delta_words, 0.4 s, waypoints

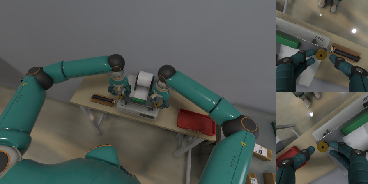R 128 660 365, 0 100 0, -67 0 74, 34, tips 0 -26 146, 12 25 147, -12 26 147. L -69 661 419, 1 100 0, -100 1 -7, 34, tips 0 26 145, 12 -25 147, -12 -25 146. Base. Camera 1586, 3 84 55, 100 -4 0

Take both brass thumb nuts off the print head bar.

R left 2 down 1 cw 52 open 1t500499500i500501500m500500500 L right 1 away 2 tipaway 1 cw 52 open 1t500500500i500500500m500499500
